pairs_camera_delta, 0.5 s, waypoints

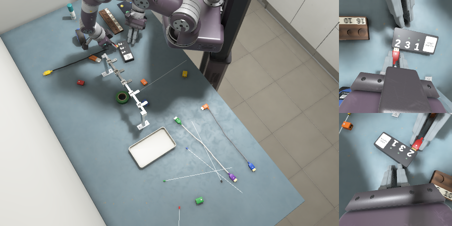R -194 -371 1534, -27 85 45, -93 -35 10, 14. L -288 -338 1513, 33 21 92, 40 85 -34, 19. Base. Camera 1292, 5 -39 -92

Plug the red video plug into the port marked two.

R: position x=-1 y=+0 z=+0 rotation rx=+0.0 ry=+0.1 rz=+0.0 grip=+1 | L: position x=+6 y=-2 z=+2 rotation rx=+0.0 ry=+0.2 rz=-0.1 grip=-19
